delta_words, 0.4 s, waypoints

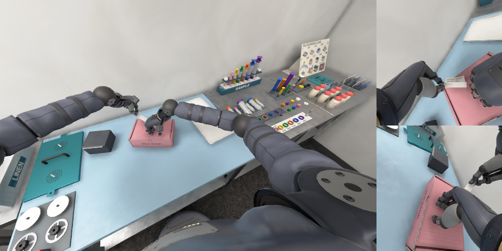R -182 556 419, 0 100 1, -98 0 20, 27, tips 15 25 124, 21 67 126, 4 68 125, -12 67 122, -28 69 109. L -285 473 496, 1 100 4, -9 4 -100, 0, tips 16 -40 124, 19 -50 125, 7 -45 62, -10 -43 56, -22 -42 51. Base. Head -19 50. Camera 1508, 0 76 65, 100 0 0

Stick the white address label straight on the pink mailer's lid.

R right 6 down 21 near 1 tipnear 1 tipright 2 open 2t501502500i500502501m500506504r500500500l500500500 L left 2 down 4 away 4 cw 1 open 1t506487495i501512495m500500500r500500500l500500500 B500500500 E501500
